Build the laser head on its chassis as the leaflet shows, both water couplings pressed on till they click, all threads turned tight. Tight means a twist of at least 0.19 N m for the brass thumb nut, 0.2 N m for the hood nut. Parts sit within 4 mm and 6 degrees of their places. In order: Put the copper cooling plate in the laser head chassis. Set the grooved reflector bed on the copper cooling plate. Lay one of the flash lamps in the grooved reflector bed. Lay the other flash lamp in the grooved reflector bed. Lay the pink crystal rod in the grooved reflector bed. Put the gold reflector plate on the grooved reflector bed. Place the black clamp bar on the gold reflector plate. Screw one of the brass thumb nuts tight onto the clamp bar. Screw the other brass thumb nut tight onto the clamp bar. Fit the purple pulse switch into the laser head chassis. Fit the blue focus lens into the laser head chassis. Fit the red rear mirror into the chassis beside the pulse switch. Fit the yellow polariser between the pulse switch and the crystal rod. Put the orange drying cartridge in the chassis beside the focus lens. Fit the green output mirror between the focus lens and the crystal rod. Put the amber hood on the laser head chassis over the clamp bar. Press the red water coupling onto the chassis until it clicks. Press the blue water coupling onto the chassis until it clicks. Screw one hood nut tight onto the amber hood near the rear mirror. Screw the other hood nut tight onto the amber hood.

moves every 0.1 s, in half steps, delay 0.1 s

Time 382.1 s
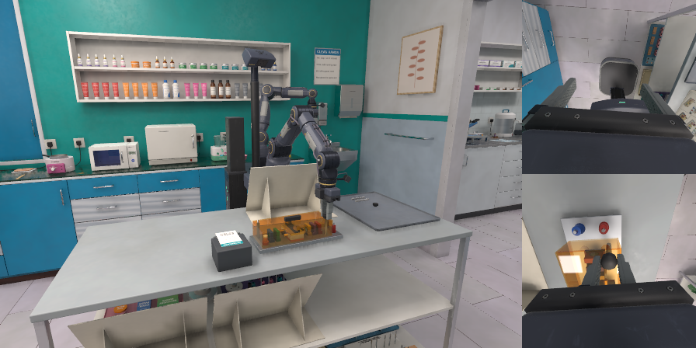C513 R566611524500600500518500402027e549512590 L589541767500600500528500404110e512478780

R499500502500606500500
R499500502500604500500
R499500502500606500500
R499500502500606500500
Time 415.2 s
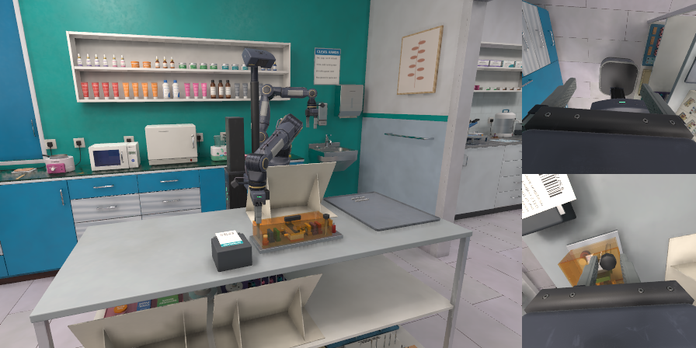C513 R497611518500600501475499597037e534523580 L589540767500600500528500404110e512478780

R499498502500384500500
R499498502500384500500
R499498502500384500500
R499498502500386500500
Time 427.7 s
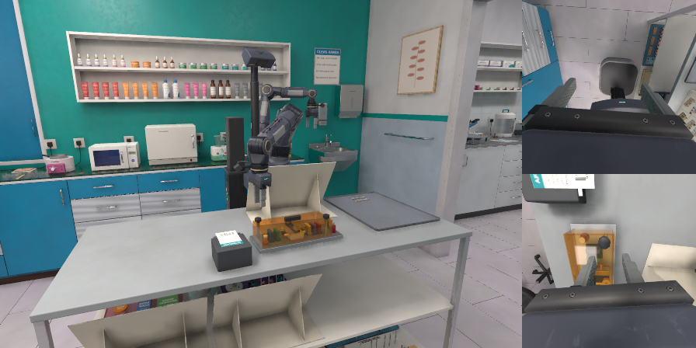C513 R500589523500600500457500590058e536508589 L589540767500600500528500404110e512478780

R509426527500500500540
R508446519501500498537
R504472511
hold
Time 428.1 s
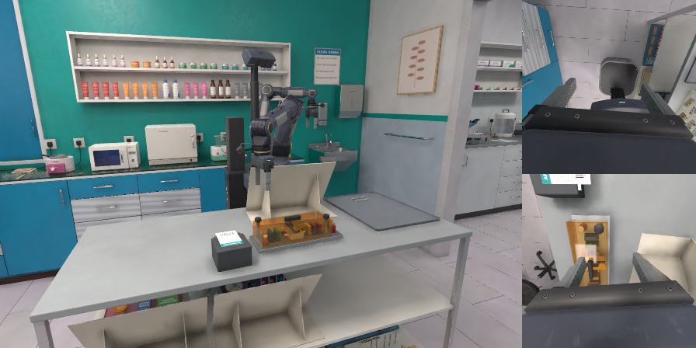C513 R502578526500600500457500590087e537502594 L589541767500600500528500404110e512478780

hold
hold
hold
hold
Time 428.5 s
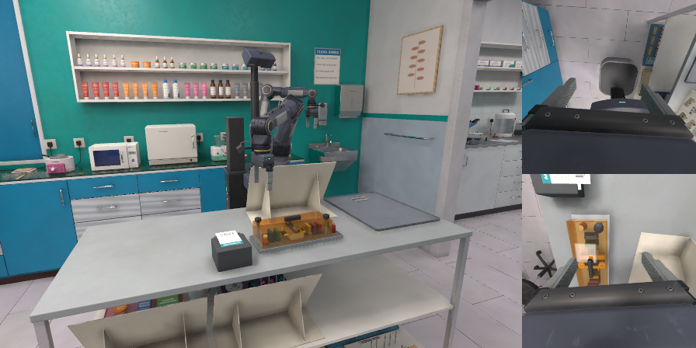C513 R502578527500600500457500590110e537502594 L589540767500600500528500404110e512478780

hold
hold
hold
hold
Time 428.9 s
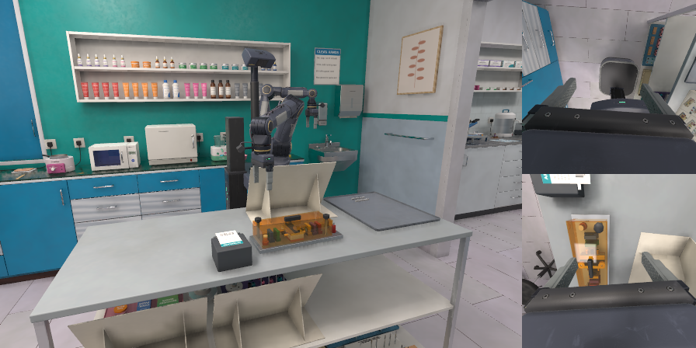C513 R502578527500600500457500590110e537502594 L589540767500600500528500404110e512478780

hold
hold
hold
hold
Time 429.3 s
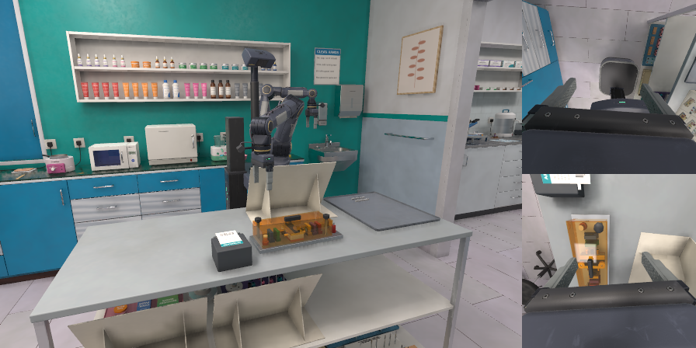C513 R502578527500600500457500590110e537502594 L589540767500600500528500404110e512478780

done
